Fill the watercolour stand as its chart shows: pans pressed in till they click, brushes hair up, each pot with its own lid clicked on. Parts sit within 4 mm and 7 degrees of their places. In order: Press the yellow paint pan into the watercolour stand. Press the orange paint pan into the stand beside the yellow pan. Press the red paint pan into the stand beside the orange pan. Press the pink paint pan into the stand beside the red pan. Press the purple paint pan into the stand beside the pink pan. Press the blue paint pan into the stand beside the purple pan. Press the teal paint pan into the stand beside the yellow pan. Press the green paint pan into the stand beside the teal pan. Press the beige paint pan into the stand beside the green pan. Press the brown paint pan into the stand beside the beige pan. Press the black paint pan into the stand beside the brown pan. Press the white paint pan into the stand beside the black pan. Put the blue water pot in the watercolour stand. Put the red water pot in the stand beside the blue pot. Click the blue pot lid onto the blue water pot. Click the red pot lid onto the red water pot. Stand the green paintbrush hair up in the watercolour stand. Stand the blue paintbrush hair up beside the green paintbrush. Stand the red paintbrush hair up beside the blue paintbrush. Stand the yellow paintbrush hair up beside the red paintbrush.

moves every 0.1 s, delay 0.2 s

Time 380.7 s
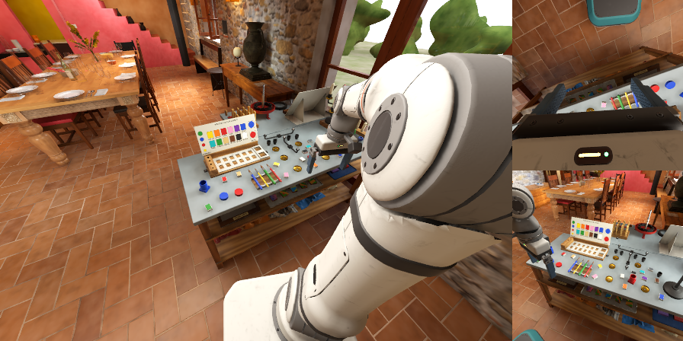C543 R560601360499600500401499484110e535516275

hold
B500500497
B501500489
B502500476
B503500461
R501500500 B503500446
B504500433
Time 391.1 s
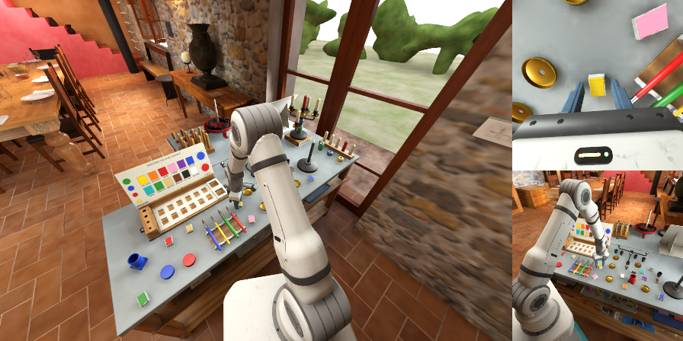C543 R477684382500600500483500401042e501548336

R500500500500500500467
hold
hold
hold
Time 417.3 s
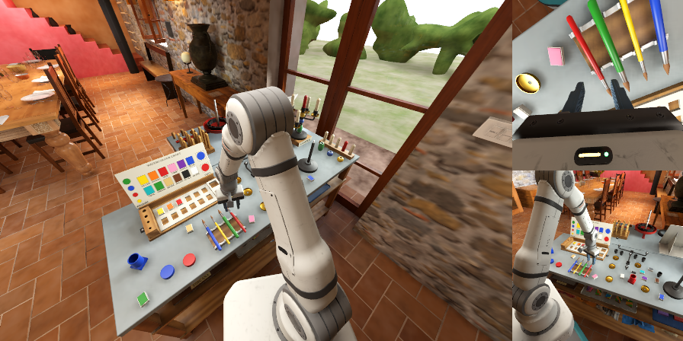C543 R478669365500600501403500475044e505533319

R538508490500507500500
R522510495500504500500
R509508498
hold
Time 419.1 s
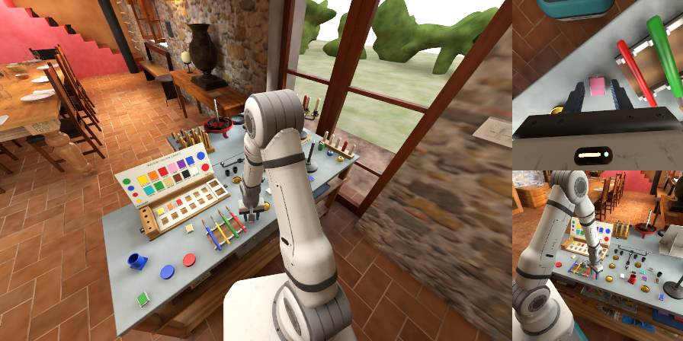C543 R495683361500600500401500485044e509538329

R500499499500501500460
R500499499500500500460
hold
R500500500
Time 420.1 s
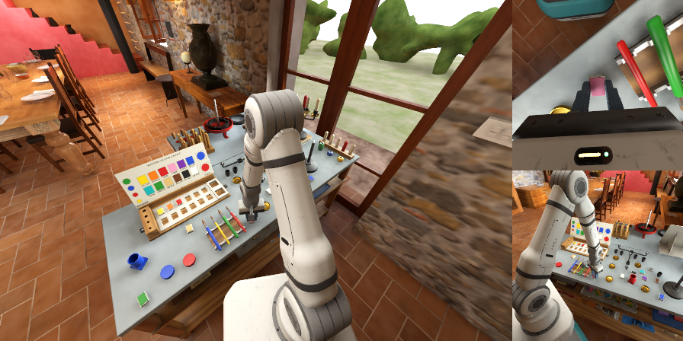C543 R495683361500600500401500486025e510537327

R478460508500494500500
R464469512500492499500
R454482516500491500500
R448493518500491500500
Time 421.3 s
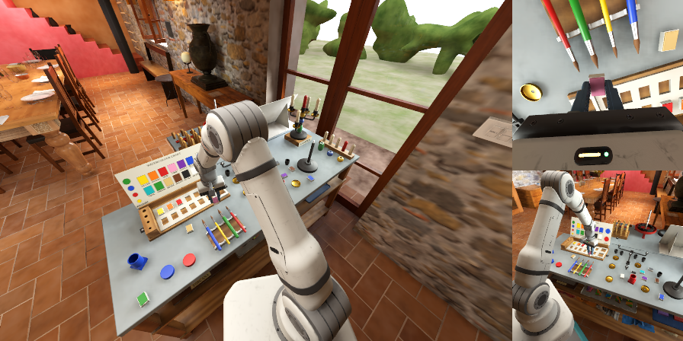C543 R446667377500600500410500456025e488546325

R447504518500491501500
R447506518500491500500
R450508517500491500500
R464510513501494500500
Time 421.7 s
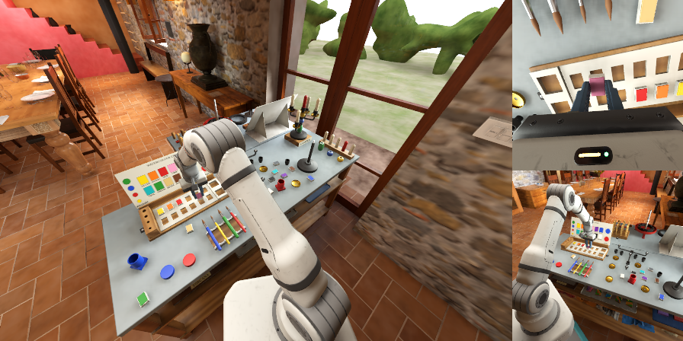C543 R427668383500600500416500446025e479555329

R479511507501496501500
R492507503
hold
hold
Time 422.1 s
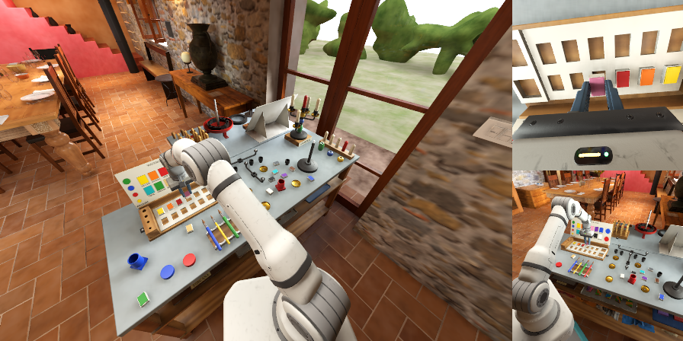C543 R411673388500600500422500438025e470569332

hold
hold
R500505500
R500511501
R500514501
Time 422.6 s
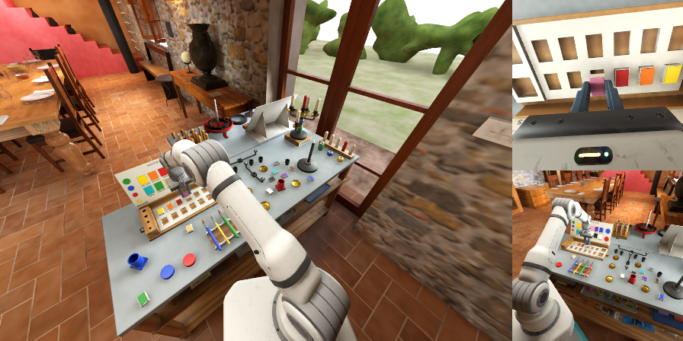C543 R410673388500600500422500438025e470569332

R500512500
R500511499
R500512499
R500513500
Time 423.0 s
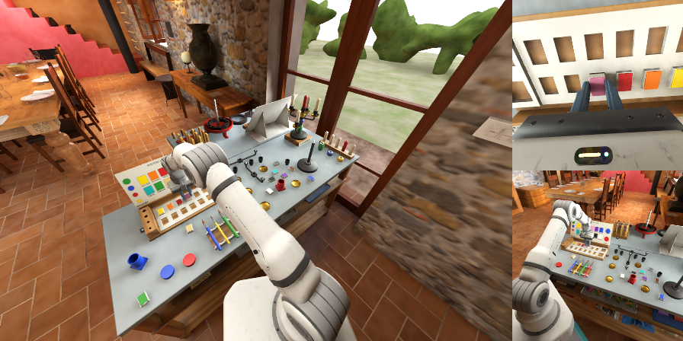C543 R410679388500600500422500438025e469572333

R500514500
R500515500
R500514500
R500509500
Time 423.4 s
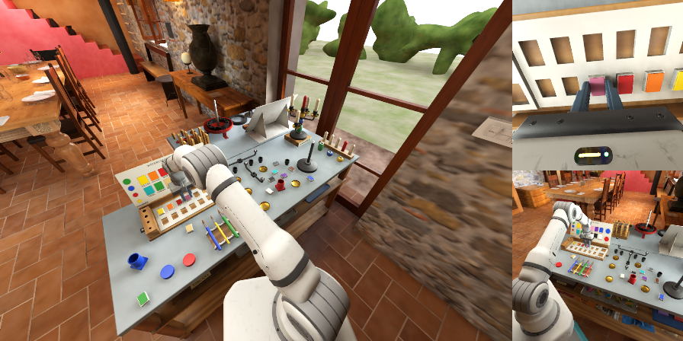C543 R410680389499600501422500438025e468574335

R500504500
R500500500
R500498500
R500497500
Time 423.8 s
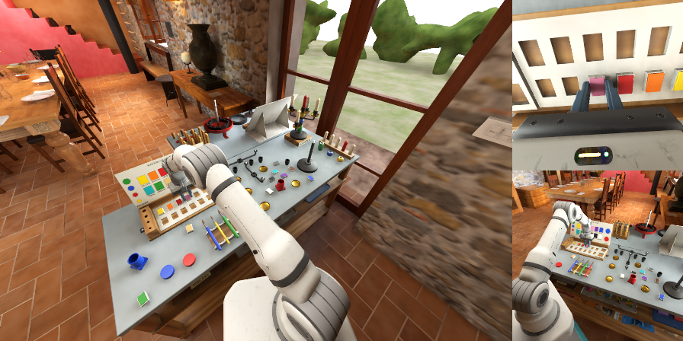C543 R410680389499600501422500438025e469573334

hold
hold
R500497500500500500510
R500497500500500500508
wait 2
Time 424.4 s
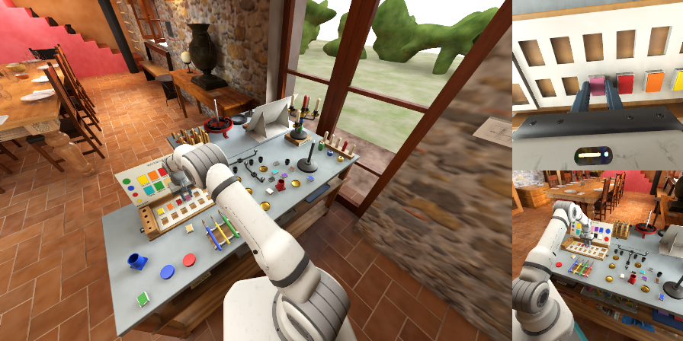C543 R410680388499600501422500438025e469573333

hold
hold
hold
hold
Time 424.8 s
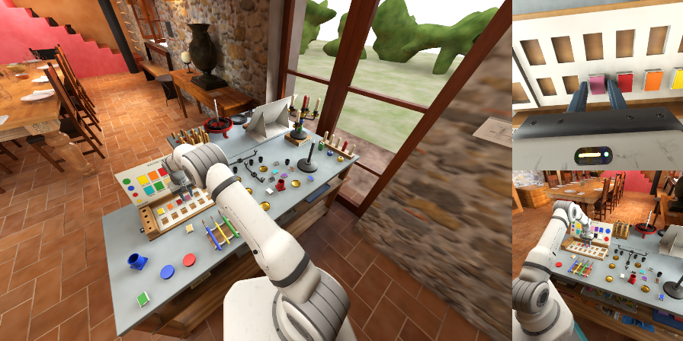C543 R410679389499600501422500438033e469573333

R502487500500498500500
R507475502500496500500
R522470507500492500500
R538477513499488499511
R548487517499485499500
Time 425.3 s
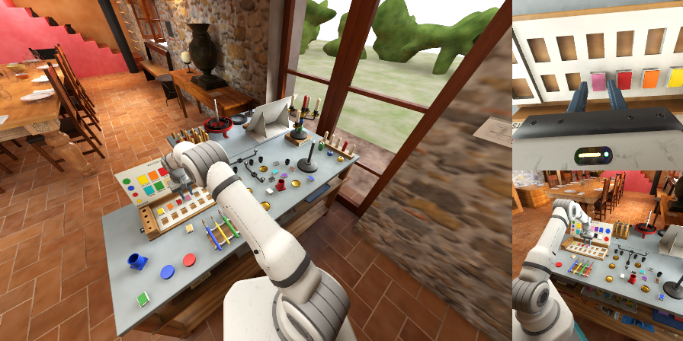C543 R412673389499600501424500435033e472567333

R552494517500484500500
R553499517500484500500
R553500518500484499500
R552501518500485499500
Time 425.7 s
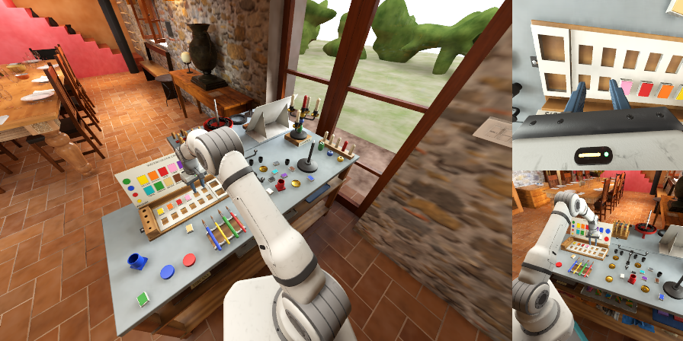C543 R432668396499600500440500420044e484559335

R552501518500485499500
R553500518500485500500
R553500518500484500500
R553500518500484499500
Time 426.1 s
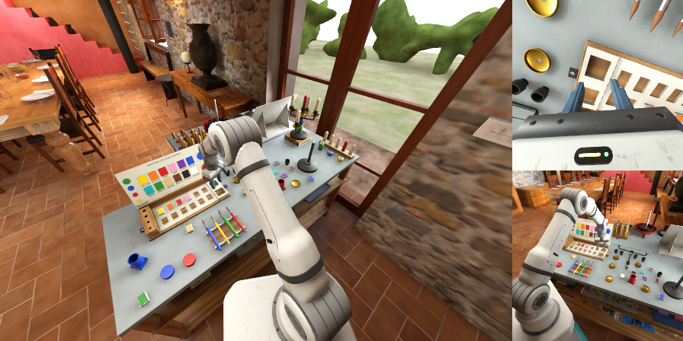C543 R450668403500600500456500410044e491556339

R552500518500484499500
R552501518500485499500
R553501517500485500500
R553500517500485500500
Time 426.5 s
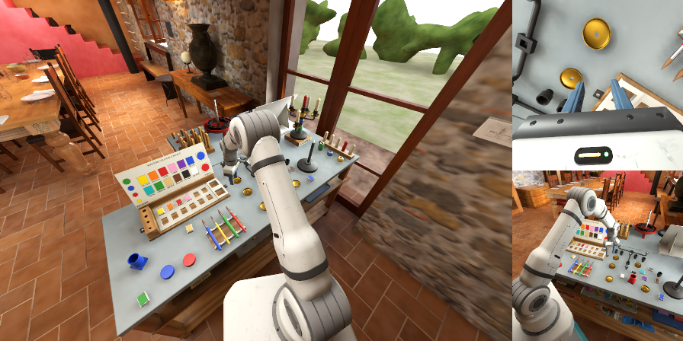C543 R475669412500600500480500402044e505554344

R552500518500484499500
R552500518500484499500
R552501518500485499500
R553500518500485500500
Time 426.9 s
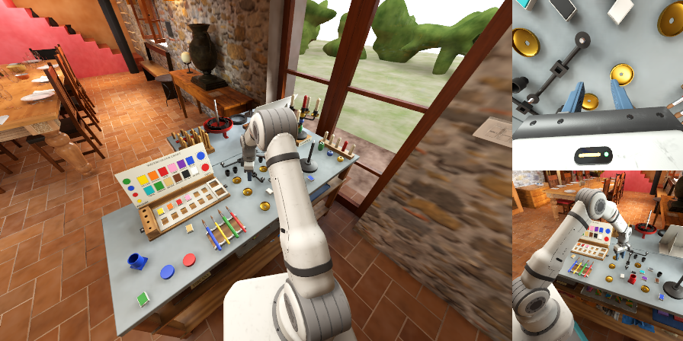C543 R496669419500600500502500400044e516555348

R553500518500484500500
R553500518500484500500
R552501517500485499500
R552502518500485499500
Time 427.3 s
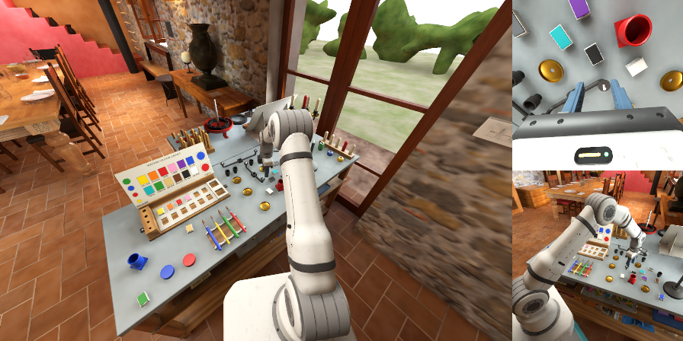C543 R518669427499600500524500403044e528558352

R549504517500485499500
R537508513500488500500
R522510507500492500500
R509507503
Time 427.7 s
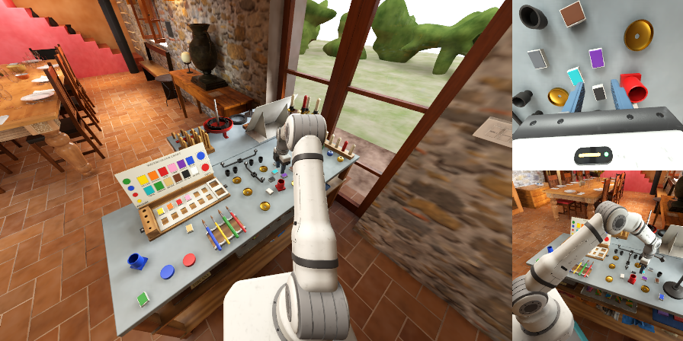C543 R538670434500600500544500410044e537564356

hold
hold
hold
hold
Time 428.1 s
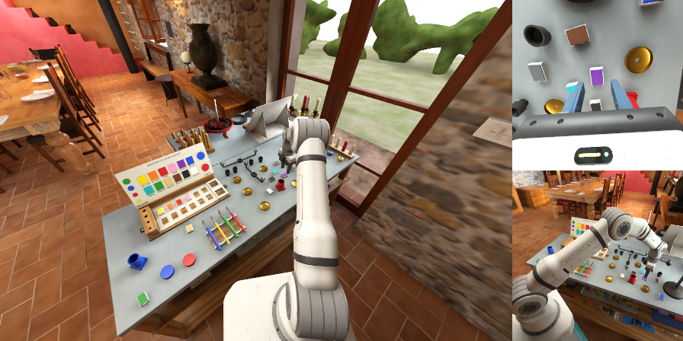C543 R542673436500600500548500412044e539565357

R499506500
R499513500
R499521501
R499523501
R499520500
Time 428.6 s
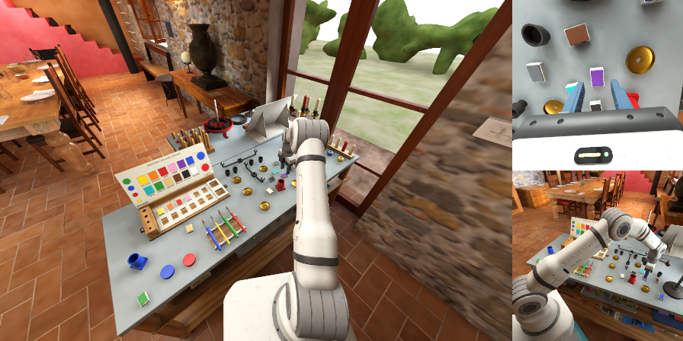C543 R542676436500600500548500412044e538568358

R500513500
R500506500
hold
hold
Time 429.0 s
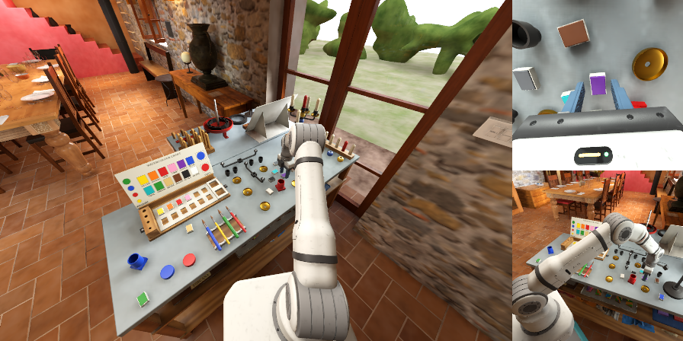C543 R541684436500600500548500412044e538571360

R500499499501500500460
R500500499500500500460
R500499500500500500460
R500500501500500500461
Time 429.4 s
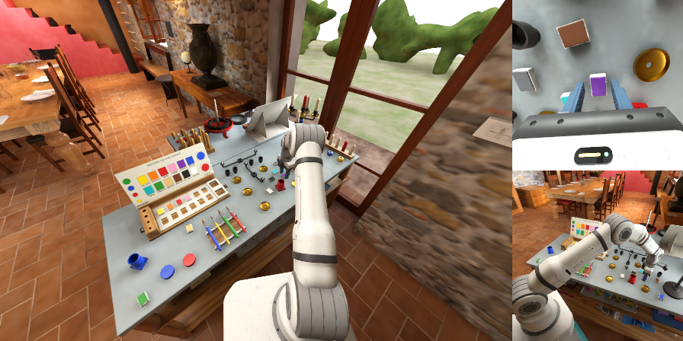C543 R541684436500600500548500412043e538571360

hold
hold
hold
hold
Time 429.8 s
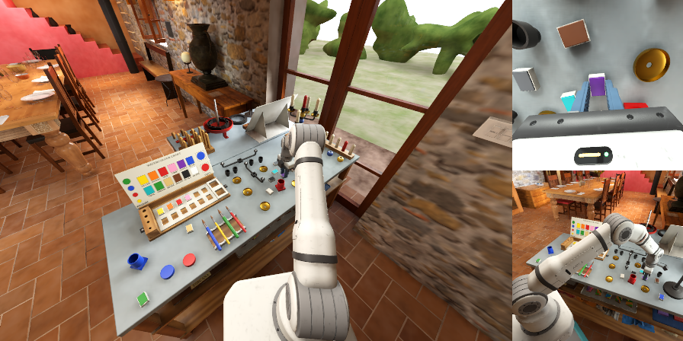C543 R541684436500600500548500412025e538571360

R498487499500503500500
R493473497500506500500
R480463493500511500500
R467464489500514500500
R456472486500516500500
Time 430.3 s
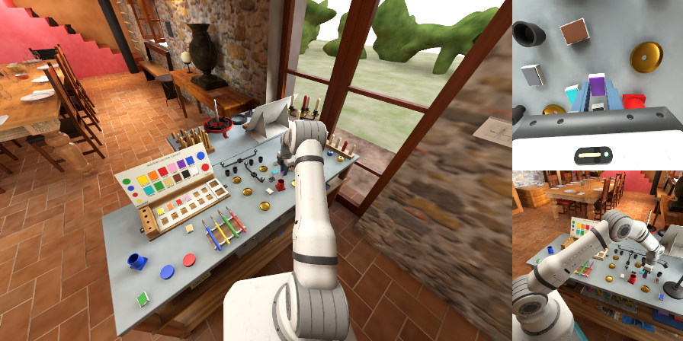C543 R538675435500600500540500409025e536565357

R451480484500517500500
R448489483500517500500
R446494483500516500500
R446498483500516500500
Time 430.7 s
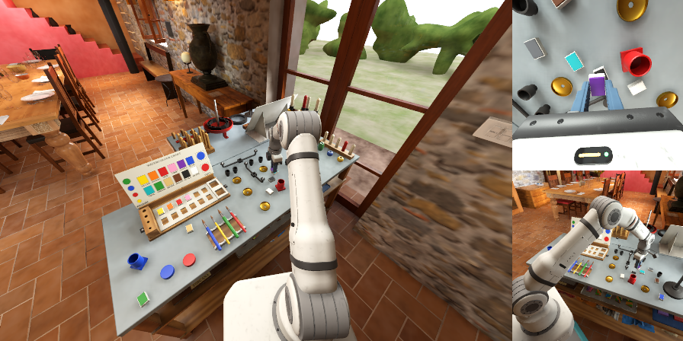C543 R521666430500600500521500402025e529558352

R446501483500516501500
R446502483500517501500
R446502483500517501500
R446502483500516500500
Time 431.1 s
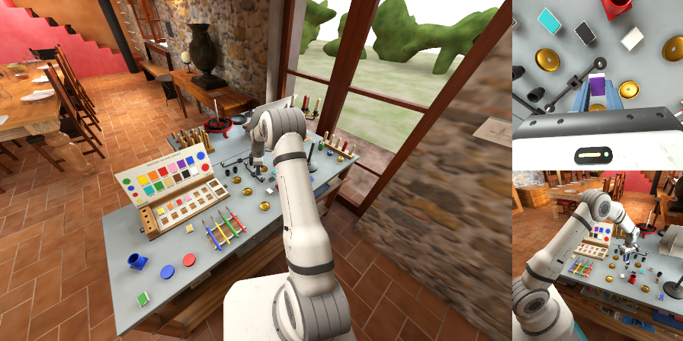C543 R496666421500600500495500400025e515554347

R446503483500516500500
R446503483500517501500
R446502483500517501500
R446502483500516501500
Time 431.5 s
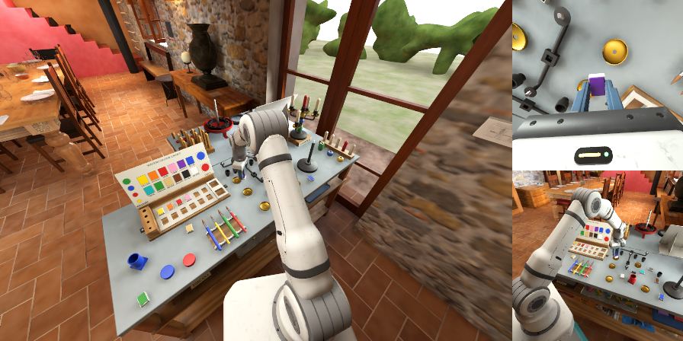C543 R474667414501600500471500404025e504555344

R446502483500516500500
R447502483500517500500
R447502483500517501500
R446502483500517501500
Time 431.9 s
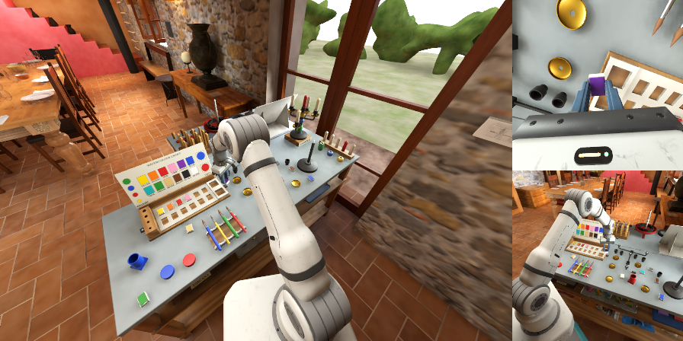C543 R452668407501600500450500414025e492558340

R446503483500516501500
R446504483500516500500
R449506484500516500500
R462509488500513500500
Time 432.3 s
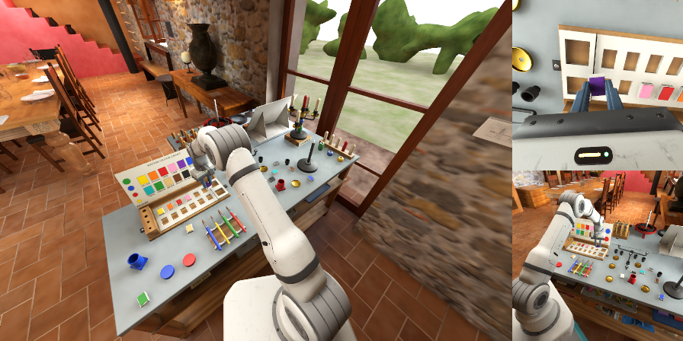C543 R430669399501600500431500428025e481563337

R478511493500508501500
R491508497500504501500
hold
hold
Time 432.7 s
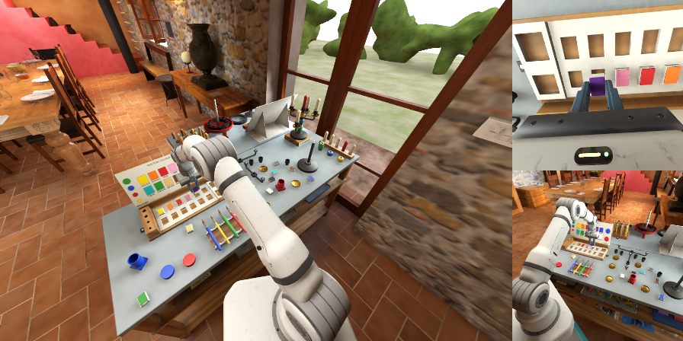C543 R419673396500600500422500438025e474569336

hold
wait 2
R501505501
R501511501
R501514501
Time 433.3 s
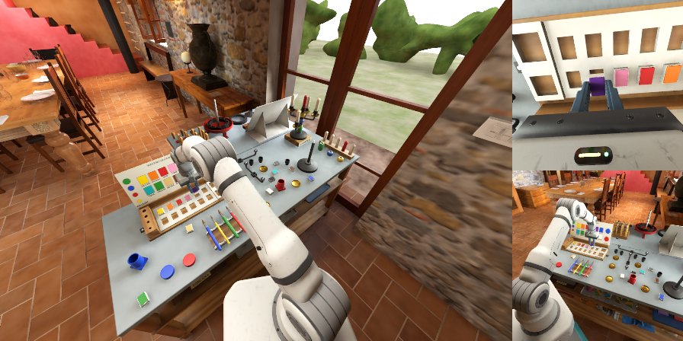C543 R419674396500600500422500438025e474569336

R500512500
R500511500
R500512500
R501514500
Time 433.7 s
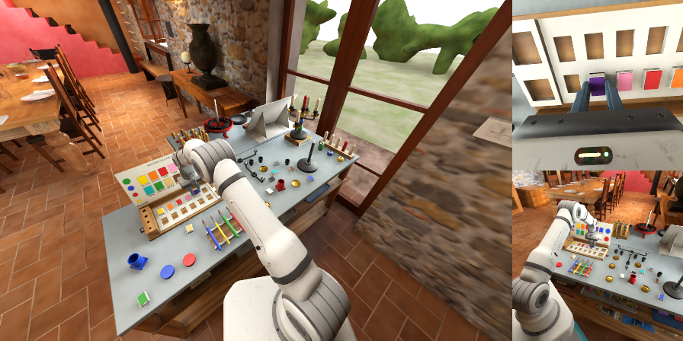C543 R419679396500600500422500438025e473572338

R501514500
R501514500
hold
R501509500
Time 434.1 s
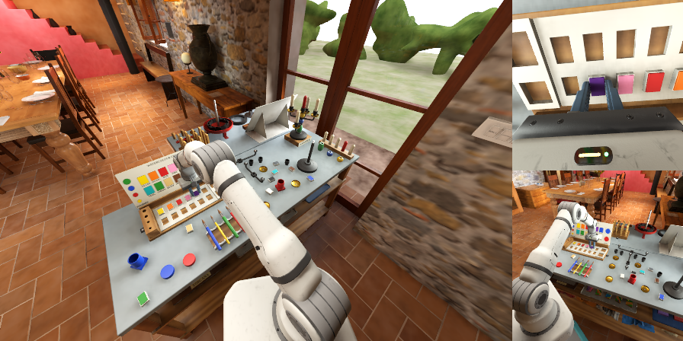C543 R419680397500600500422500438025e472573339

R501503500
R501500500
R501498500
R501497500
